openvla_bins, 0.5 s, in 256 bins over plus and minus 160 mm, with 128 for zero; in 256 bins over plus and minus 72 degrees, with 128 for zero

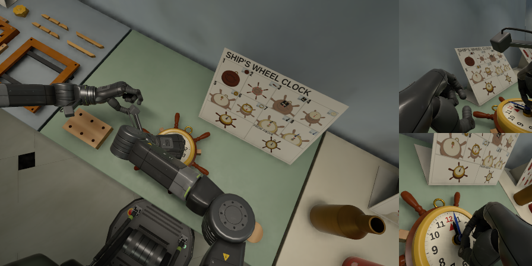R -94 53 716, -6 31 95, 98 -18 12, 0, tips 17 40 106, 19 51 108, 7 44 73, -10 40 66, -21 39 59. L -208 -89 696, 69 46 56, -69 66 31, 4, tips 18 -33 107, 18 -62 108, 6 -43 74, -10 -40 66, -21 -39 59. Base. Camera 788, 6 -32 -95

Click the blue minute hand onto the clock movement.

129 129 131 132 137 125 1 128 128 128 128 128 128 128 128 126 128 128 126 128 129 126 128 128 128 128 128 128 10 128 128 128 128 128 128 128 128 128 128 128 128 128 128 128 128 128 128
